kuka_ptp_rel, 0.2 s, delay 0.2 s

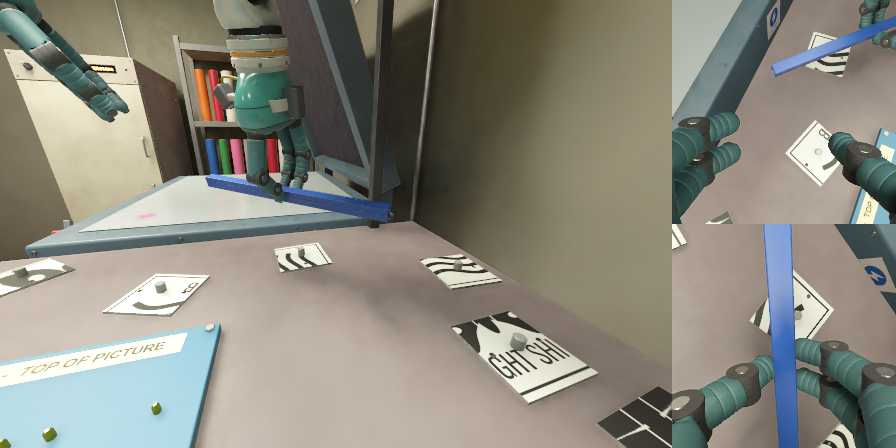R joints 104 19 -72 71 -106 88 -81, 549 75 145, 31 -3 -95, 85 -44 29, 9, tips 0 -13 145, 12 13 146, -12 13 146. L joints 62 70 -17 94 -87 89 -110, 542 294 255, 37 -42 -83, -80 -60 -5, 60, tips 0 39 145, 12 -38 147, -12 -38 146. Torso joints 474. Base. Head 0 20. Camera 201 0 216, 94 0 -34, 0 -100 0

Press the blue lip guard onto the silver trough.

R: PTP_REL {A1 1.29, A2 -1.94, A3 0.36, A4 -2.38, A5 0.87, A6 0.46, A7 -1.90}
R: GRIP(0.0)
L: PTP_REL {A1 0.06, A2 -0.03, A3 -0.04, A4 0.00, A5 -0.03, A6 0.02, A7 0.04}
L: GRIP(60.2)
